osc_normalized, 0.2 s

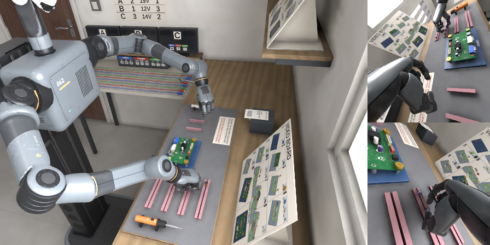R 555 -80 826, 0 0 -100, 79 61 0, 8, tips 17 29 108, 25 63 109, 6 44 75, -13 40 66. L 537 312 914, 0 0 -100, -55 83 0, 16, tips 17 -23 108, 26 -69 109, 6 -44 75, -13 -40 66. Base. Camera 752 -691 1653, -24 75 -61, 96 26 -6

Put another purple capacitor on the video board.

[0.000, 0.000, 0.000, 0.000, 0.000, 0.000, 0.96, 0.002, 0.032, 0.000, -0.011, -0.031, 0.000, 0.000, 0.000, 0.000, 0.000, 0.000, 0.000, 0.000, 0.000, 0.000, 0.000, 0.000, 0.000, 0.67, 0.000, 0.000, 0.000, 0.000, 0.000, 0.000, 0.000, 0.000, 0.000, 0.000, 0.000, 0.000, 0.000, 0.000, 0.000]
